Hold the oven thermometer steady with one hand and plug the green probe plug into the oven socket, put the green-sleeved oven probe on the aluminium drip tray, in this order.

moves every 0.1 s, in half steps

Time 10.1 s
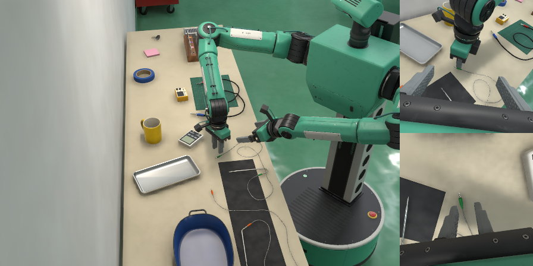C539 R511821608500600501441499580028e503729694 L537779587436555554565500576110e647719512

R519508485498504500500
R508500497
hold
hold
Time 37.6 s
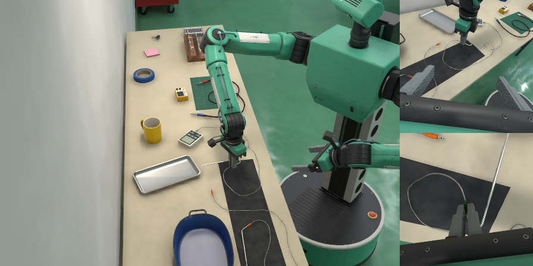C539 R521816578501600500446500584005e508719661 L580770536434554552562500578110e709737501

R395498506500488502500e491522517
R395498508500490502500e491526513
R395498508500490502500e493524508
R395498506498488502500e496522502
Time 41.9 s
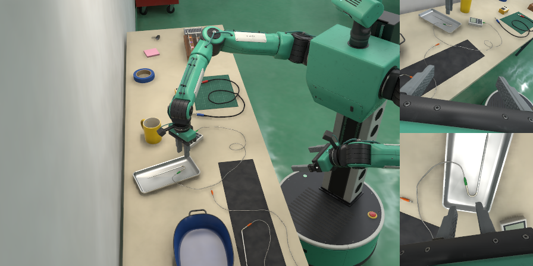C539 R476802586500600500430500571033e505722672 L580770537434554552562500578110e709736501

R532436524500500498507e504468530
R523454518
R513474511
R506488504
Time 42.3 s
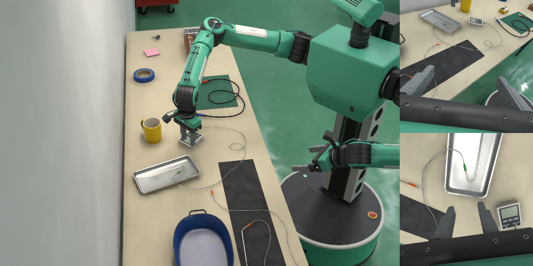C539 R481792589500600500430500571040e506716678 L580770537434554552562500578110e709737501

hold
hold
hold
hold
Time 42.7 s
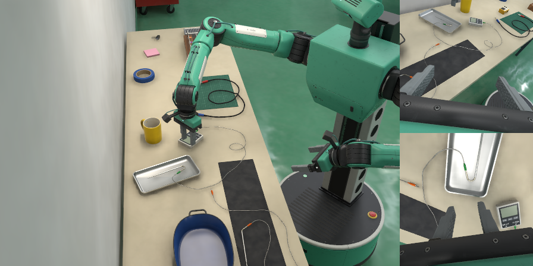C539 R481792589500600500430500571040e506716678 L580770537434554552562500578110e709736501

hold
hold
hold
hold
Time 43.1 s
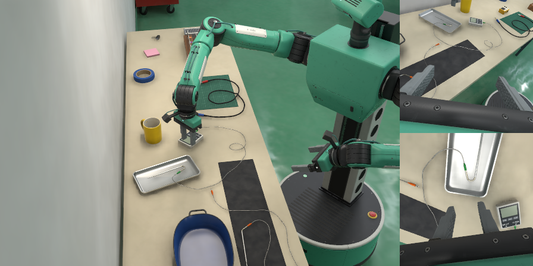C539 R481792589500600500430500571040e506716678 L580770537434554552562500578110e709736501

hold
hold
hold
hold
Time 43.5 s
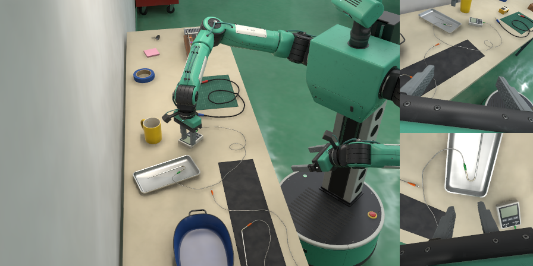C539 R481792589500600500430500571040e506716678 L580770537434554552562500578110e709736501

done
